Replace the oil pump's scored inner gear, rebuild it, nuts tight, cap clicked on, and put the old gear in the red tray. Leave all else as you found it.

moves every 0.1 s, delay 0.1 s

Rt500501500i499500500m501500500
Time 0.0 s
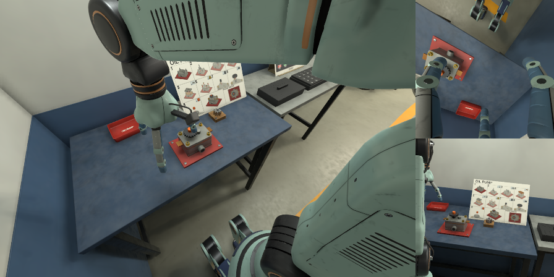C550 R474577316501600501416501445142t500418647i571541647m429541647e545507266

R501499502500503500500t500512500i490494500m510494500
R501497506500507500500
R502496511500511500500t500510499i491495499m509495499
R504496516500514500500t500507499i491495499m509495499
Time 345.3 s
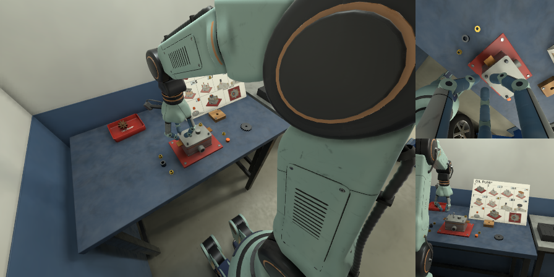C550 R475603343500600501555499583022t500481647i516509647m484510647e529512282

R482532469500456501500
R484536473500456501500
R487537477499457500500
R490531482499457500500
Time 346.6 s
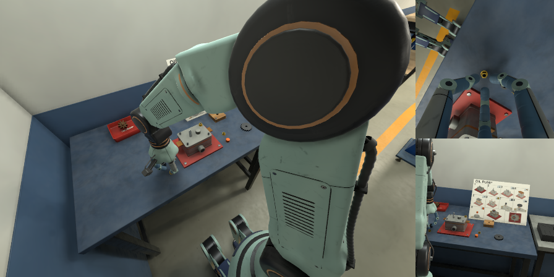C550 R465627325500600500434500575022t500481647i516509647m484510647e522514283

R501507500
R501512501
R501514500
R500513500
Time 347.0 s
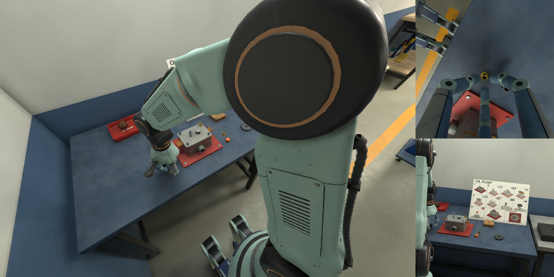C550 R465630325500600500435500576022t500481647i516509647m484510647e521515284

R500510500
R500506500
R500503500
hold
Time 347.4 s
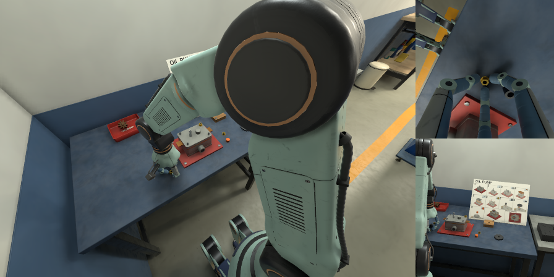C550 R465634325500600500435500576022t500481647i516509647m484510647e519516286

Rm499500500
hold
Rt500499500
hold
Rm499499500
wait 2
Rt500504500i496498500m504498500
hold
Rt500505500i496498500m504498500
Rt500505500i496498500m504498500
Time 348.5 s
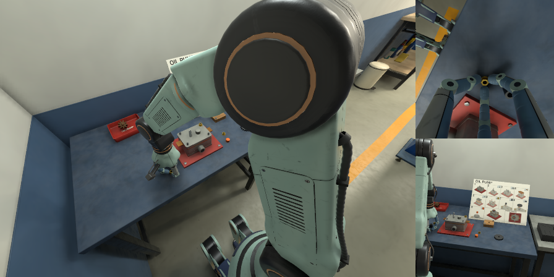C550 R465634325500600500435500576015t500484646i513508646m486507646e519516286

Rt500504500i496498500m504498500
Ri496498500m504498500
Rt500502499i496498498m503498498
Rt500506496i492496495m507496495
Rt500507496i491495494m509496494
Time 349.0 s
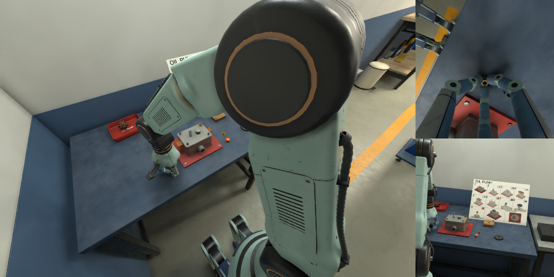C550 R465634325500600500435500576010t500487647i511506647m488506647e519516286

Ri492495495m508496495
R500500500m508496496
R500498500
R500495500
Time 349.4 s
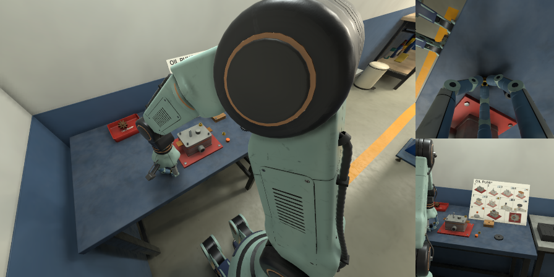C550 R465634325500600500435500576009t500488646i510506646m489506646e519516286

R500490500
R501487501500491500500
R503486504500476500500
R505484507501462500500
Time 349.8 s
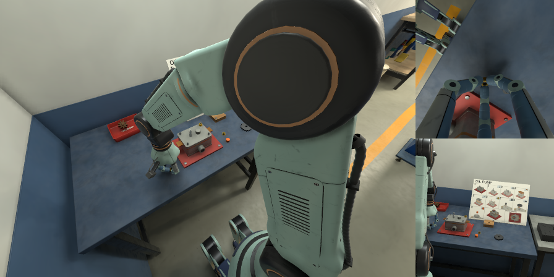C550 R465629325500600500427500569009t500488646i510506646m489506646e520515285

R507479509501451499500
R508476510501447499500
R509476511501446499500
R509476511501446499500
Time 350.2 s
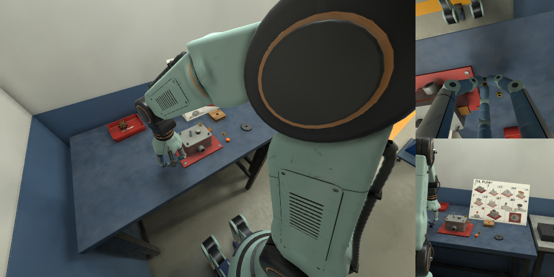C550 R469620329500600501400500503009t500488646i510506646m489506646e525513282

R509476512502445499500
R510478513502446498500
R512480515501446498500
R514486518501446498500
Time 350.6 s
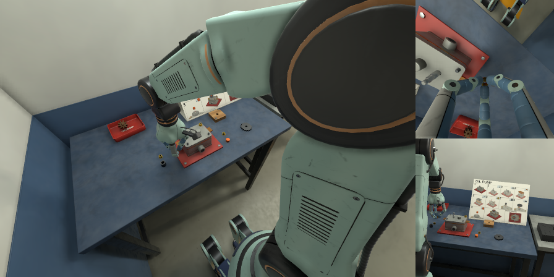C550 R473610335500600503430503429009t500488646i510506646m489506646e529511279

R516493520502446497500
R515499519502445497500
R512503514501445497500
R508505509501453497500
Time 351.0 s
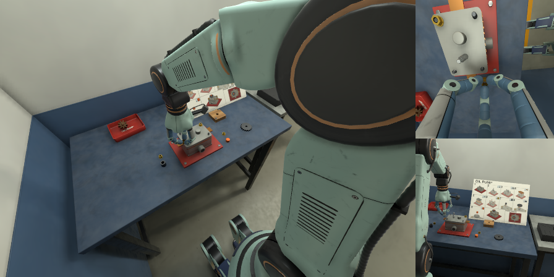C550 R479607342501600505494505400009t500488646i510506646m489506646e530511279

R505504505501464498500
R502502503501477499500
R501501501501490499500
R500500500
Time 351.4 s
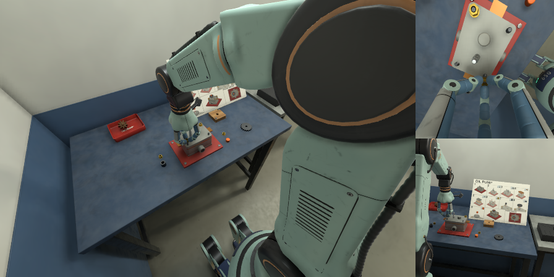C550 R481609345501600506549505413009t500488646i510506646m489506646e530511280

hold
hold
hold
R501503500
R501507501499500501500
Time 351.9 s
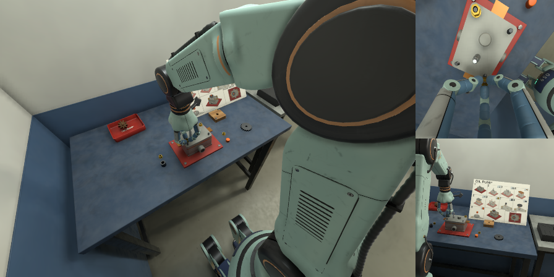C550 R481609345501600506550505413009t500488646i510506646m489506646e530511280

R500509501
R500508500
R500506499m507495496
R500504500
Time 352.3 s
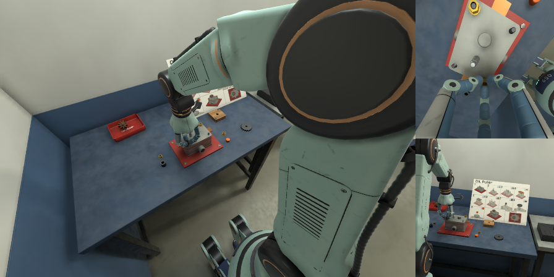C550 R481612345501600505550504413009t500488646i510506646m489506646e530512281

hold
hold
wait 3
R500500500501502500500t500508496i492495495m509495495
R499500499501508500500i491495495
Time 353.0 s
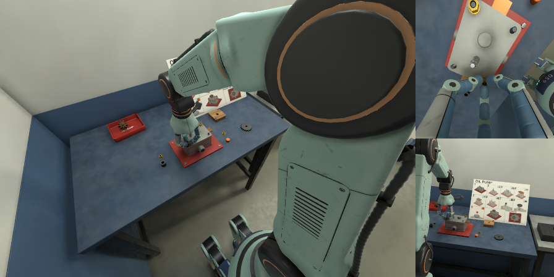C550 R481613345501600506549505413009t500487646i510506646m489506646e529512282

R499500499500526501500
R500500500500545502500m508494496
R500500500500554503500
R500500500500557503500
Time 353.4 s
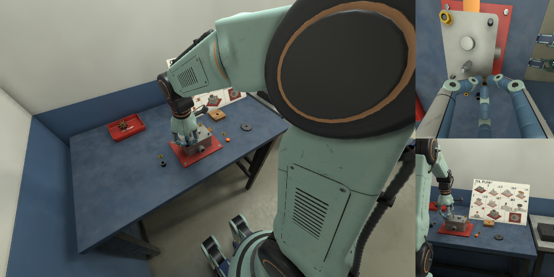C550 R481613345501600506504506400009t500487646i511505646m489506646e529512282

R500500500500557503500
R500500500500557503500
R500500500500556503500
R500500500501556503500
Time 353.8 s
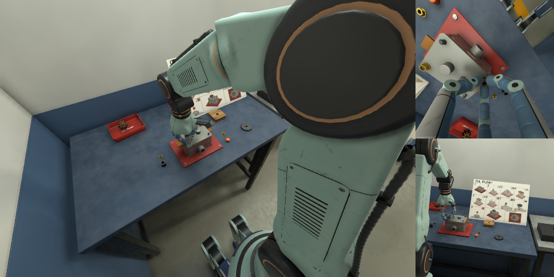C550 R481613345501600506427505432009t500487646i510506646m489506646e529512282

R500500500501556503500
R500500499500556504500
R500500500500556504500
R500500500500557503500
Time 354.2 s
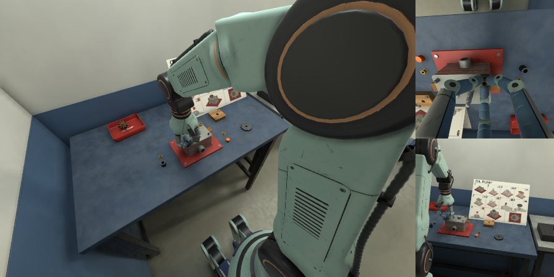C550 R481613345501600506400500509009t500488646i510506646m489506646e529512281

R500500500500556503500
R500500500500555503500
R501500499500556503500
R500500499500556503500i492494495m509493494
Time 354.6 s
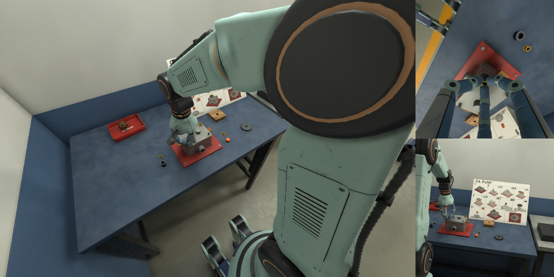C550 R481613345501600506441496580008t500488646i510506646m489506646e529512282

R500500500501557504500
R500500500501556504500
R500500499500556503500
R500500499500556503500
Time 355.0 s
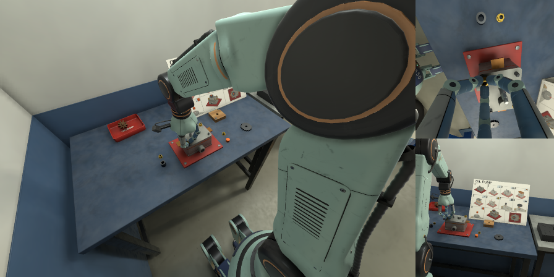C550 R481613345501600506521494597008t500488646i511506646m489506646e529512282

R500500499500556503500
R500500499500556503500
R500500500500557503500i490495495
R500500500501555503500
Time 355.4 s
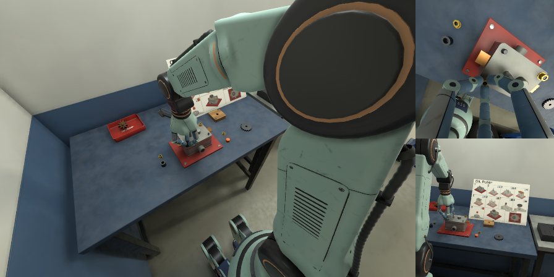C550 R481613345501600506588496548008t500488646i511505646m490506646e529512282

R500500500501556503500
R500500499500552503500
R500500500500533502500
R500500500500512501500
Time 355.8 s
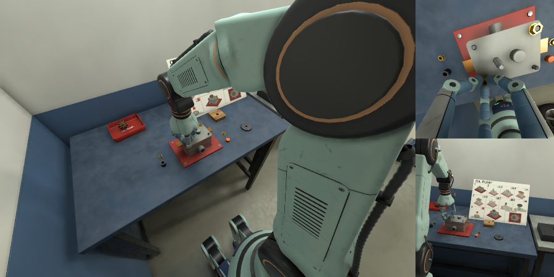C550 R481613345501600506596500473008t500488646i511506646m490506645e529512282

hold
hold
R500497500500475498500t500504498i495497497m504497498
R500493500500451497500t500501500i500500501m501500500
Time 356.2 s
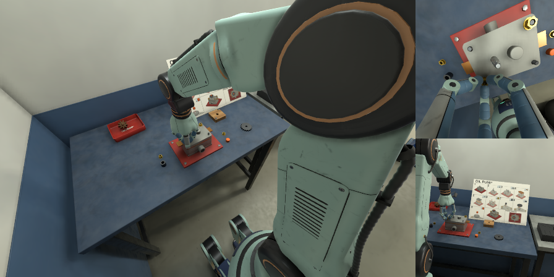C550 R481613345501600506596501473009t500488646i511506646m490505645e529512282

R500488499500442497500t500498500i502501500m499502500
R500486499500441497500t500495500i504502500m497503500
R500491500500440497500i505503500m495503500
R500498501500441497500m496502501
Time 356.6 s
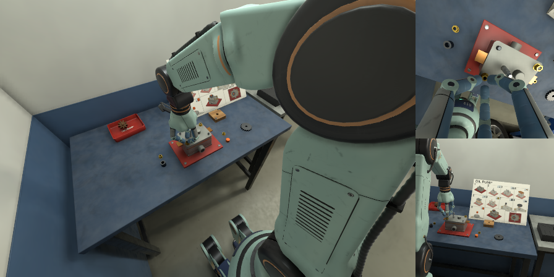C550 R481608345501600506582496557014t500484646i513507646m488507646e530511280

R500500501499441496500t500498501
R500500500499441496500
R500500500500441497500m499501500
R500500500500440497500
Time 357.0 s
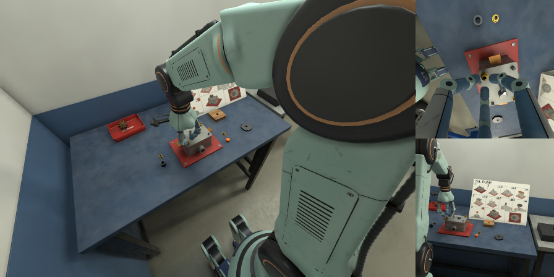C550 R481608345501600506507494600020t500482647i516509646m485509646e530511280

R500500500500441496500
R500500500500440496500
R500500500499441497500
R500500500499441497500
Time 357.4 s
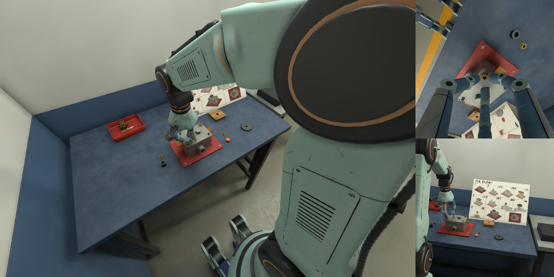C550 R481608345501600506426496568021t500482647i516509646m484509646e531511280

R500501500500441496500
R500500500500441496500
R500500500500440497500
R500500500500440497500
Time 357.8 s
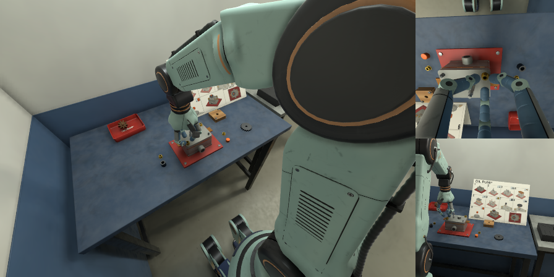C550 R481608345501600506401502485021t500482647i516509646m484509646e530511280

R500500500500441496500
R500501500500442496500
R500505500500441497500
R500510500500441497500
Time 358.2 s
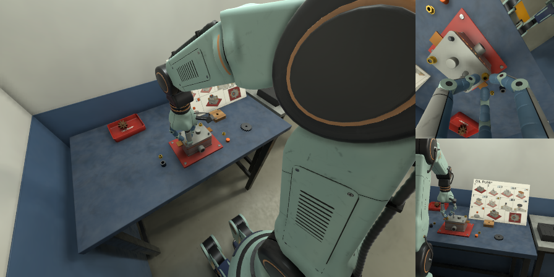C550 R481608345501600506440506420021t500482647i516509646m484509646e530511280

R500512500500440496500
R500510499500444497500
R500505500500466498500
hold
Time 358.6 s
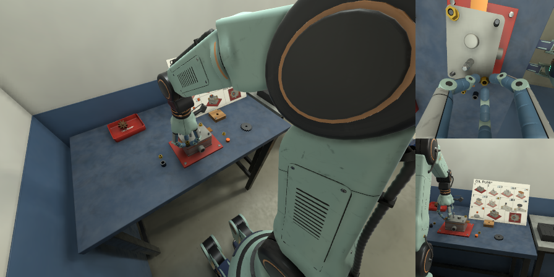C550 R481613345501600506530506405021t500482647i516509646m484509646e529512281

hold
R500500500500500500500
hold
Rt500506500i496498500m503498500
R500500500500502500500
R500500500500508501500t500505499i496498500m504498500
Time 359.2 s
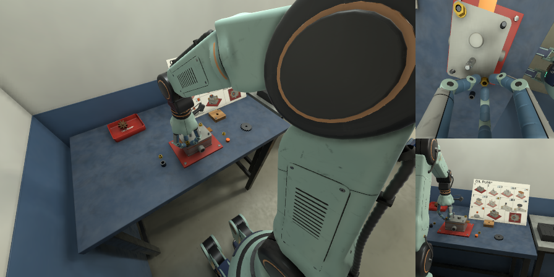C550 R481613345501600506533505406017t500485647i514508646m485509646e529512282

R500500500500527502500t500501499i496498500m504498500
R500500499500547503500t500505497i495497497m505497497
R500501499500557503500t500514493i485492490m514491491
R500501500500559503500t500522488i476487482m522487483
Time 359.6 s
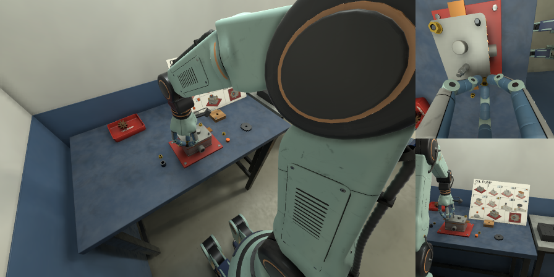C550 R481613345501600506495506400011t500486646i512506647m489507646e529512281

R500500500500559503500t500523486i475487481m524486481
R500499499500560504500t500523486i475486481
R500499499500559504500m524485481
R500499499500559503500i476486481
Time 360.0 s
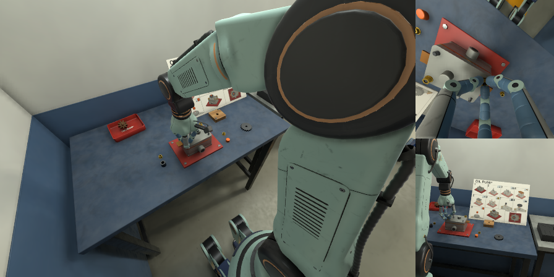C550 R481614345501600506413504451007t500489646i509506645m490506645e529512282

R500499500500559503500t500521487i477485482
R500499500500559503500
R500499500500559504500m524486482
R500499500501559504500
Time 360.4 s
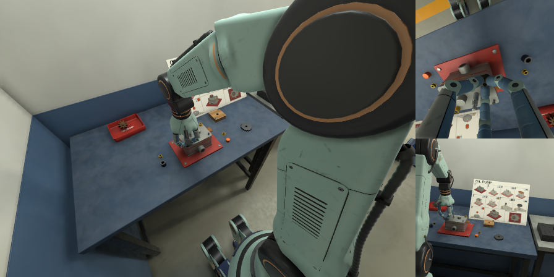C550 R481614345501600506407499537007t500489646i510506645m490507645e529512282

R500499500501558503500
R500500500500558503500
R500500500500559504500i477486482m522485482
R500499500501559504500
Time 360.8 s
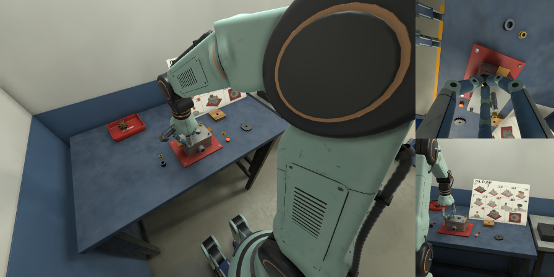C550 R481614345501600506469495595007t500489645i510506645m490507645e529512282

R500499500501559503500
R500499500500559503500
R501499500500559504500
R501499500501559504500
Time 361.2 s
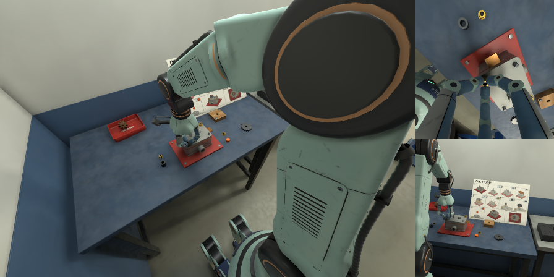C550 R481614345501600506555495583007t500489645i510506645m490507645e529512282

R501499499501559503500
R500499499500559503500i476486481m523485482
R500499499500558503500
R501499499500555503500
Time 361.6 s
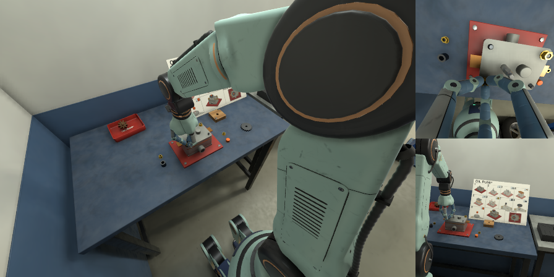C550 R481614345501600506600499509007t500489645i510506645m490507645e529512282

R501499499501534502500
R501499499500513500500
R500499499500502500500
hold
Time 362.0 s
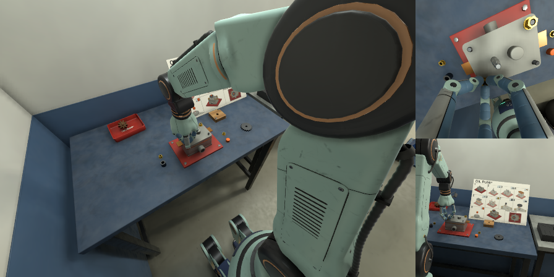C550 R481614345501600506595501468007t500489646i510506645m490506645e529512282

hold
R501497499t500516491i481489487m517488488
R501494499500495499500t500506497i493496496m506496496
R500493499500475498500t500499500i501501500m499501500
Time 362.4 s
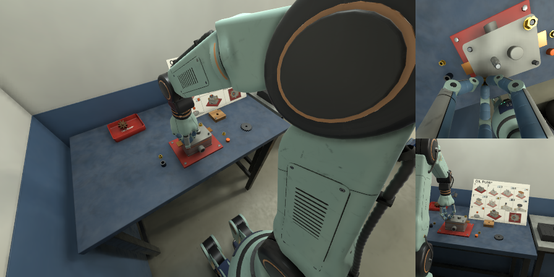C550 R481613345501600506595501469007t500489646i510505645m490506645e529512281

R500493499500453497500t500497500i504503501m497502501
R500492500500442497500t500493501
R500490501499440497500t500494501i505503501m496502502
R500493500499441496500t500496501i503502501m496502501
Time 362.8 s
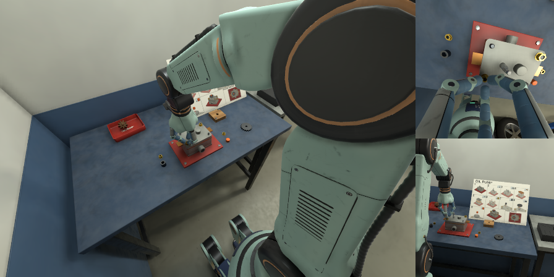C550 R481610345501600506593497537012t500486645i512507645m488507645e530511280

R500498500500441496500t500497501i503501501
R500500500500441497500i502501501m497501501
R500500500499441497500
R500500500499440497500
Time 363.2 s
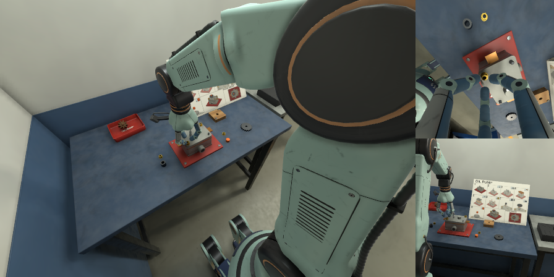C550 R481608345501600506530494595020t500482646i516509646m485509646e530511280

R500501500500440497500
R500500500500440496500
R500500500500441496500
R500500500500441497500
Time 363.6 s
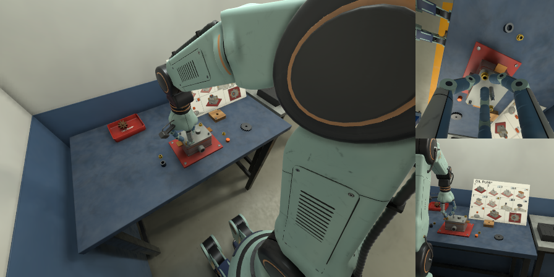C550 R481608345501600506443496582020t500482647i516509647m484509646e530511280

R500500500500441497500
R500500500500440496500
R500500500500441496500
R500500500499441496500
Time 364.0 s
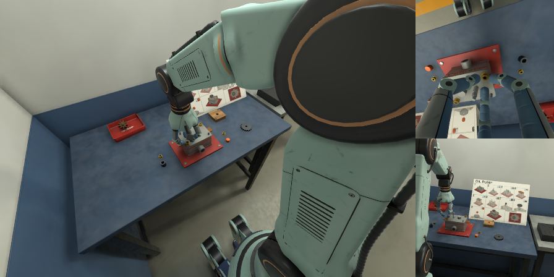C550 R481608345501600506400501508020t500482647i516509647m484509646e531511280

R500500500499441496500
R500500500500441497500
R500501500500441497500
R500505500500441497500
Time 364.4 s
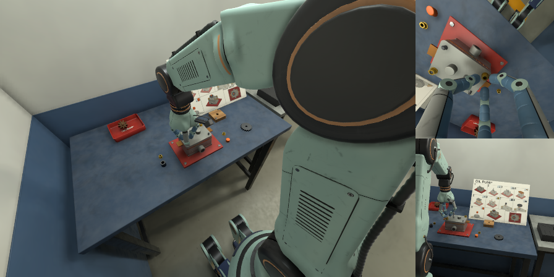C550 R481608345501600506432505427020t500482647i516509647m484509646e530511280

R500510500500440497500
R500512500500440497500
R500510500500445497500
R500506500500465498500
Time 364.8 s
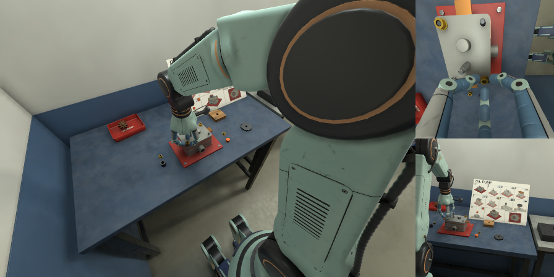C550 R481613345501600506514506401020t500482647i516509647m484509646e530511281

hold
hold
R500500500500500500500
hold
hold
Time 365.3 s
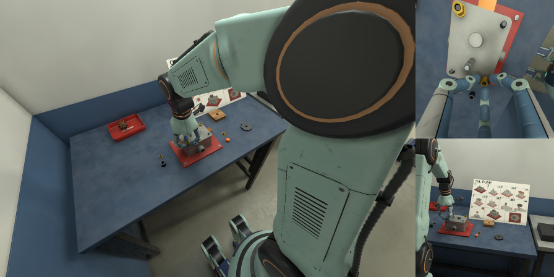C550 R481614345501600506534505406020t500482647i516509647m484509646e529512282

R500500500500502500500t500505500i496498500m504498500
R500500500500508500500
R500500500500527501500t500505500i496497500m504498500
R500500500501548503500t500502499i497498499m503498499
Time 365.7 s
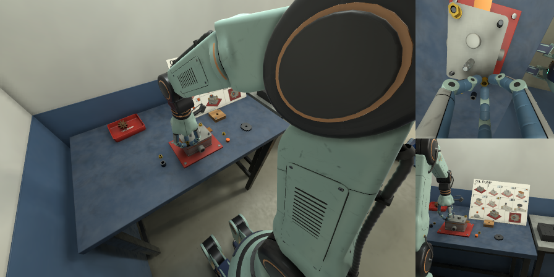C550 R481614345501600506524505403013t500486647i513507647m487507647e529512282

R500500500501557503500t500510495i488493493m512493493
R500500499500559503500t500516490i480489486m520488486
R500500500500559504500t500518489i478488484m522487484
R500499500500558504500t500519488i478488483m523487483
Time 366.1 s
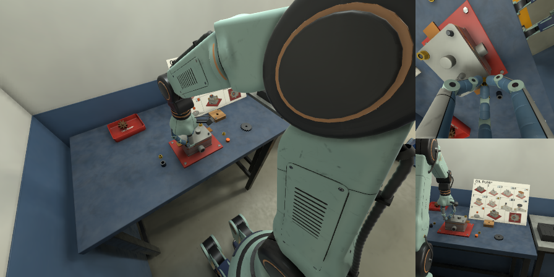C550 R481614345501600506452506413008t500487646i510505645m490506645e529512282

R500499499500559503500t500521486i475486480m526485479
R500499500500559503500t500522486i474485480m527484478
R500499500500559503500t500522486i474485479m527484477
R500499499500559504500
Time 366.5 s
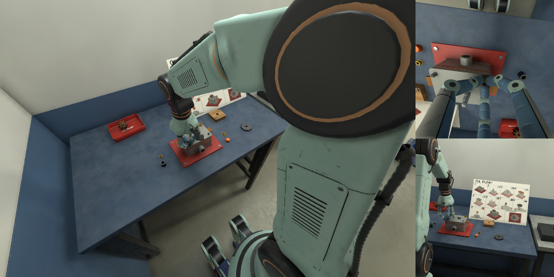C550 R481614345501600506400502493007t500489645i509505644m490506645e529512282

R500499500501559504500
R500499500501559503500
R500499500500560503500
R500499500500559504500
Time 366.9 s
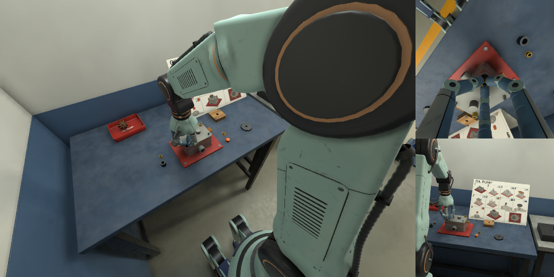C550 R481614345501600506431496573007t500489645i509506644m490506645e529512282

R501499499500559504500
R501499499500559503500
R500499500500559503500
R500499500501559503500
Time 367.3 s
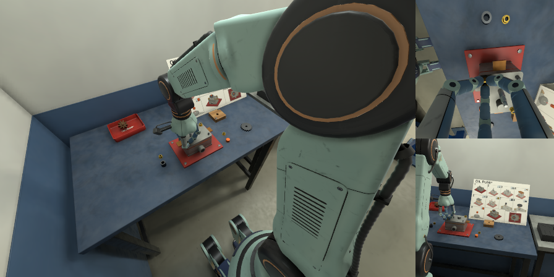C550 R481614345501600506514494599007t500489645i510506645m490506645e529512282

R500499499501558504500
R500499499501559504500
R501499499500560503500
R500499499500559503500
